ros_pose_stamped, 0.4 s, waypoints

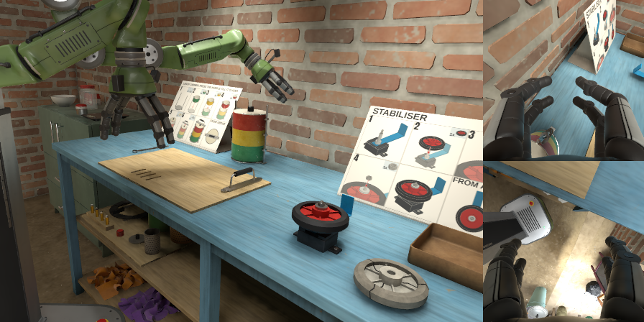R 371 -124 218, 2 4 -100, 93 -38 0, 126, tips 18 -74 147, 18 74 147, -18 74 147, -18 -74 147. L 766 342 274, 74 -20 -64, -26 -97 0, 35, tips 19 26 147, 18 -26 147, -18 -24 147, -18 24 147. Base. Camera 578 -855 396, 3 95 -29, 100 -2 4
right_pose: {position: {x: 0.3709, y: -0.1242, z: 0.2179}, orientation: {x: -0.830, y: -0.557, z: -0.021, w: 0.012}}
right_gripper: {position: 0.1261}
right_thumb: {thumb_x: 0.0184, thumb_y: -0.0738, thumb_z: 0.1467}
right_index: {index_x: 0.0184, index_y: 0.0737, index_z: 0.1467}
right_middle: {middle_x: -0.0184, middle_y: 0.0737, middle_z: 0.1467}
right_ring: {ring_x: -0.0184, ring_y: -0.0737, ring_z: 0.1467}
left_pose: {position: {x: 0.7655, y: 0.3415, z: 0.2739}, orientation: {x: 0.899, y: -0.119, z: 0.418, w: 0.056}}
left_gripper: {position: 0.0355}
left_thumb: {thumb_x: 0.0188, thumb_y: 0.0257, thumb_z: 0.1465}
left_index: {index_x: 0.0184, index_y: -0.0258, index_z: 0.1467}
left_middle: {middle_x: -0.0184, middle_y: -0.0240, middle_z: 0.1466}
left_ring: {ring_x: -0.0184, ring_y: 0.0241, ring_z: 0.1468}
base: {forward: 0.0000, left: 0.0000, turn_left: 0.000}

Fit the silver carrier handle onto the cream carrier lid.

right_pose: {position: {x: 0.3690, y: -0.1244, z: 0.2186}, orientation: {x: -0.830, y: -0.557, z: -0.022, w: 0.012}}
left_pose: {position: {x: 0.7636, y: 0.3415, z: 0.2755}, orientation: {x: 0.898, y: -0.119, z: 0.419, w: 0.057}}
left_thumb: {thumb_x: 0.0188, thumb_y: 0.0258, thumb_z: 0.1465}
left_index: {index_x: 0.0184, index_y: -0.0259, index_z: 0.1466}
left_middle: {middle_x: -0.0184, middle_y: -0.0246, middle_z: 0.1473}
left_ring: {ring_x: -0.0184, ring_y: 0.0248, ring_z: 0.1472}
base: {forward: 0.0373, left: -0.0380, turn_left: 0.001}
